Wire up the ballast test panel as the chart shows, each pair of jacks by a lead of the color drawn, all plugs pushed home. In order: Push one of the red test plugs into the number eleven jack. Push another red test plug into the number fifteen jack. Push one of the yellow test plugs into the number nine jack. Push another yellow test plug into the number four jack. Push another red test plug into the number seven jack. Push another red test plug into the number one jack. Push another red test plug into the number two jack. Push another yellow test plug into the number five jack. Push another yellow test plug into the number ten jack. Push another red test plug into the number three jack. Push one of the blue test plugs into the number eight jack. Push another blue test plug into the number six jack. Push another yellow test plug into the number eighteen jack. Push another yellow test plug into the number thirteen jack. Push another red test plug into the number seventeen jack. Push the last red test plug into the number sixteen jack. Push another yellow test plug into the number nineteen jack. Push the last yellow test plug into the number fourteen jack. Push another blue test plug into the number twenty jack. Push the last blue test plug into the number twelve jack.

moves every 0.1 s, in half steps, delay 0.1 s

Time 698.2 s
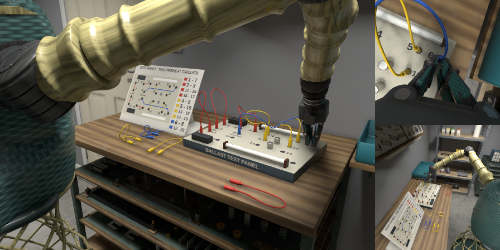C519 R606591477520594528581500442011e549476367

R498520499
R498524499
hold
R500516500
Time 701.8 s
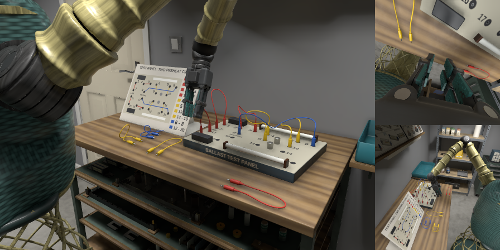C519 R501568482480591464587499450026e531444405

R383526521480498513500
R389528520480498513500
R414540518483498511500
R445550511486498510500
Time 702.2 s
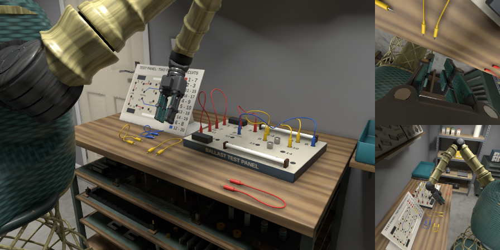C519 R477574486474583450588499452026e527447427

R473546504
R492536502497500505500
R498518499
hold
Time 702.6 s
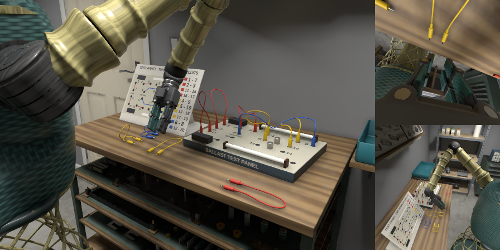C519 R472582487471579446588500453026e527455439

hold
hold
hold
R501514503
R504532505
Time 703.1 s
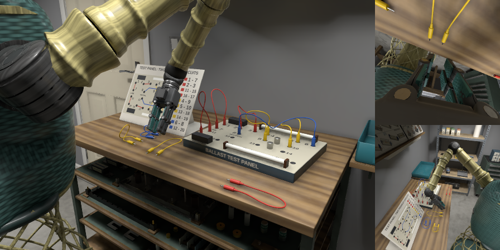C519 R472583487470579446588500453026e527455439

R506548506498498499500
R504554508
R503552507501498498500
R502546501
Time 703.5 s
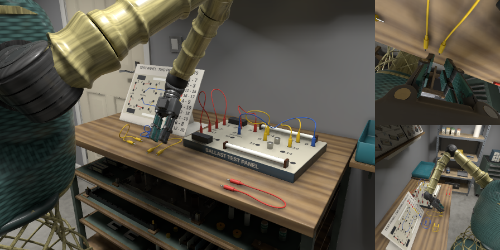C519 R473592488471578445588500453026e528461444

R502538501
R500530500
R499520502
R499512502
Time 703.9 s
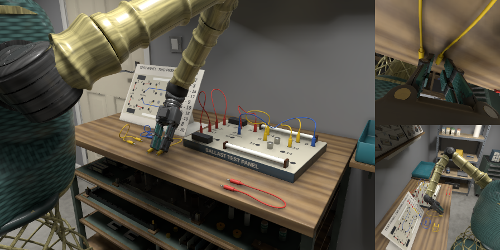C519 R474601489472579445589500454026e529467449

hold
R500504500
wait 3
R500502500500498500500
R500498500500498500490
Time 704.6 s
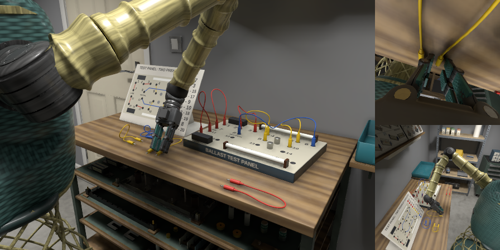C519 R473602489472579445589500454026e529467449

R500498500500500500474
hold
hold
hold
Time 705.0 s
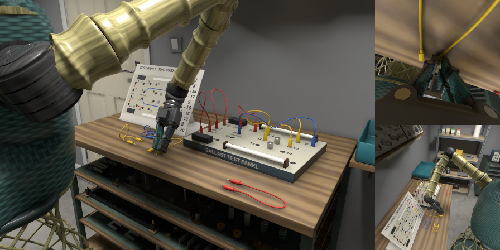C519 R474601489472579445589500454011e529467449

Re487488508
Re473474518
Re465468525
R500496500e471472519
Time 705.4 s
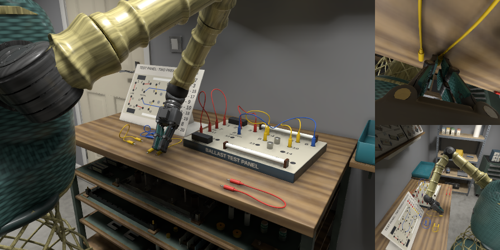C519 R474601489472579445589500454011e526465451

R500484500e493484496
R501466498504498498500e502480475
R509442494516490494500e492442450
R517424489532480488500
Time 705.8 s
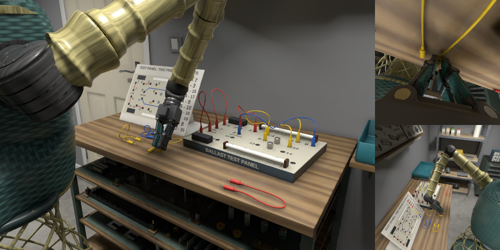C519 R474598489473580446589500455011e523459450

R522422485547470483500
R526430482556462480500
R535432483560460477500
R540428483563458477500
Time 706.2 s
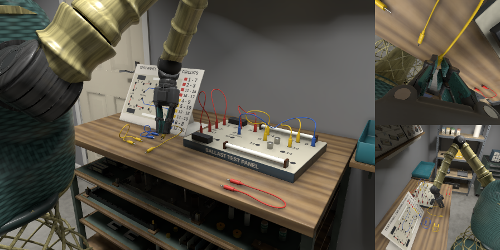C519 R479582486492596472597501475011e517437430

R542426484564454480500
R546424485561450480500e483456321
R565438485553448485500e492482327
R584460486547448490500e489494354
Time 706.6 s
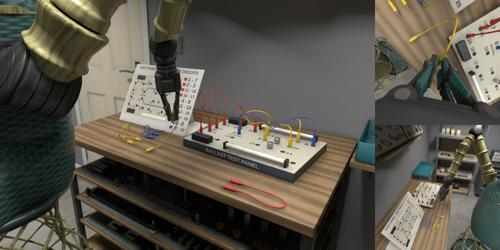C519 R488566482509598519599489508011e511422394

R573478491533460493500e492500404
R539492495515480495500e496500459
R516500501504492498500e497498491
R511500502501496498500e498498496
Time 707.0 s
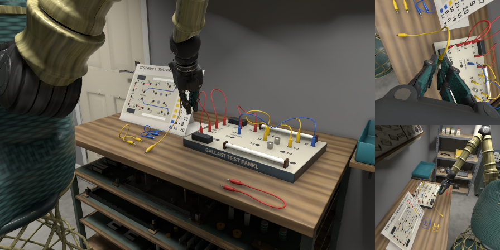C519 R502561480504589546593480532011e510422372

R511500498503496499500e501500496
R513502502504496501500e482482520
R513506509506496499500e442450567
R512506510504496498500e410432601
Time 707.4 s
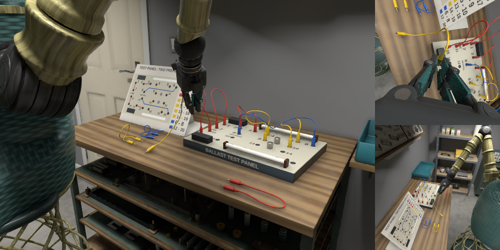C519 R504561480502588548591479535011e508420373

R507500504501494498500e395432613
R506494494500494500500e388440613
R507494486499494502500e405458590
R510496492501494503500e452482547
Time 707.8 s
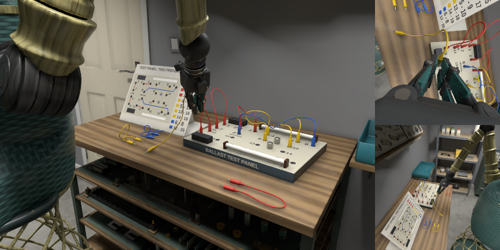C519 R506561481501587549590477538011e487406396

R511500498502494501500e493498514
R513502499503494499500e508504503
R511500498503496499500e512504496
R510500499502496501500e511504495
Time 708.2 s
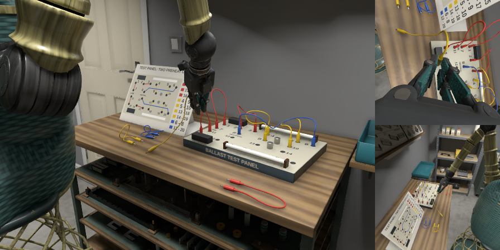C519 R509561479498586550588478542011e481404402

R509500501503494499500e511506495
R510500499503494499500e508504498
R510500499502494501500e509504497
R510500499502494501500e509504497
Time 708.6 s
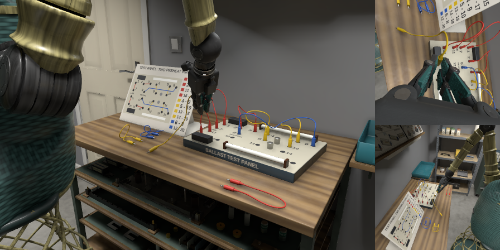C519 R511561479496585552586477545011e483405401

R520500499503490502500e510506507
R554500497507472507500e525516535
R587504495509454515500e550534559
R601512495503446524500e573556572
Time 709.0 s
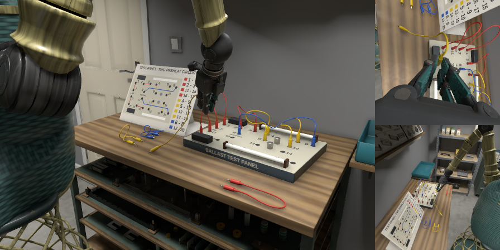C519 R517561479487583554581477554011e487407404

R603520493498448528500e591574572
R596532492494452532500
R589544492492458531500
R575566495495474523500e589602565
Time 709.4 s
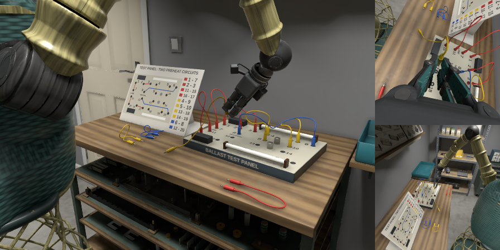C519 R539565477452577542558492581011e505422419

R558582495497488512500
R530580498
R511568498
R503548499
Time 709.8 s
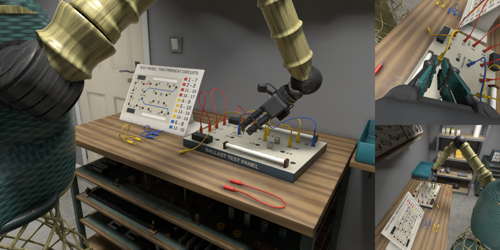C519 R552581476438572532547501588011e521442430

R502530501
R501512503
hold
hold
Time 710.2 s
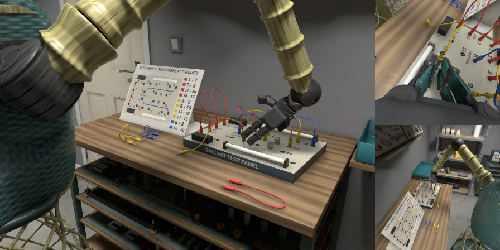C519 R552588476439572533548500588011e525447431

R498500499
hold
R500500500
hold
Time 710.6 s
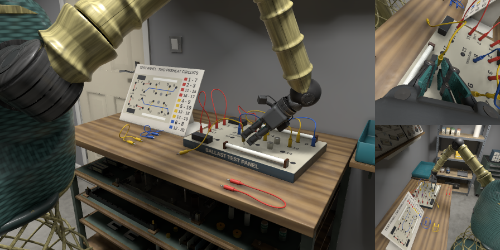C519 R552588476439572533548500588011e525446431

hold
hold
R500504500
R498508499
R498512499
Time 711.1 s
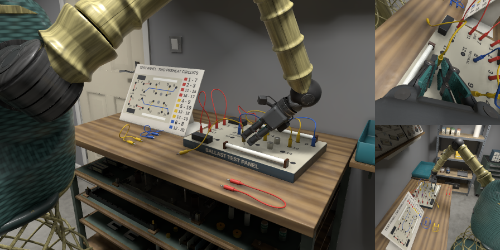C519 R552589476439572533548500588011e525447431

R499510502
R499510502
R500508500
R500508500
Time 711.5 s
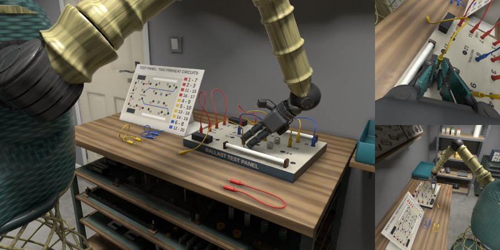C519 R552591476439572533548500588011e526448432

R500506500
R497506501
hold
hold
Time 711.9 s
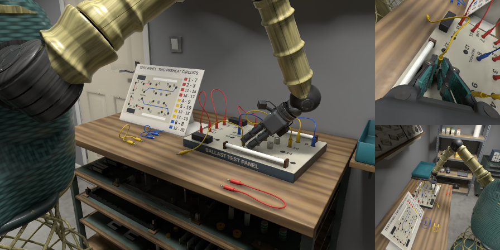C519 R552592476439572533548500588011e527449432

R500502500495500489500
R504498498488500475500
R504496498483500467500
R504496498481500466500
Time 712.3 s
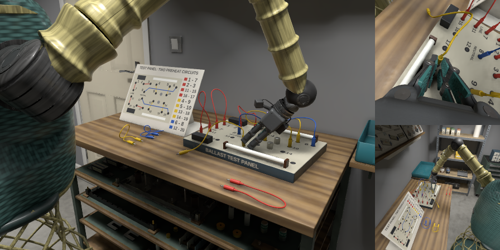C519 R553592475447580529548500588011e523446434

R504496498482500469500
R504494498482500469500
R500496500488500478500
R499498502
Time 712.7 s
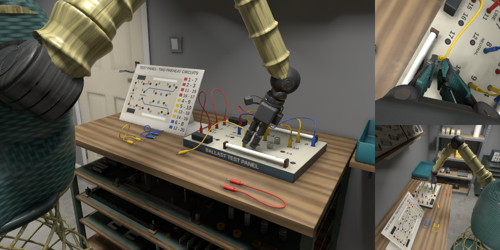C519 R554591475465592520548500588011e509438445

hold
hold
R500502500
R497506501498500499500
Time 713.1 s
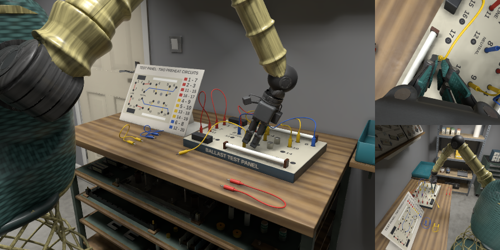C519 R554591475468593518548500588011e506437447

R497514501
R498520499
R498524499
R498524499
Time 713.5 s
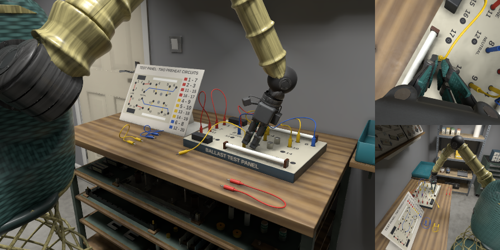C519 R554592475468593518548500588011e507438448

R497520501
hold
hold
R497510501
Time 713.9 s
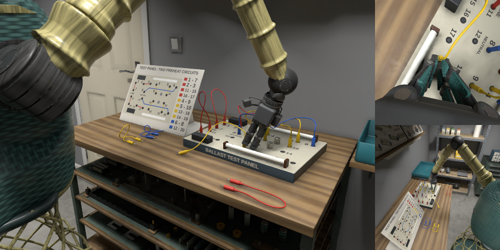C519 R554593475467593518548500588011e508439447

R497500501498500496515
R497498501
hold
hold
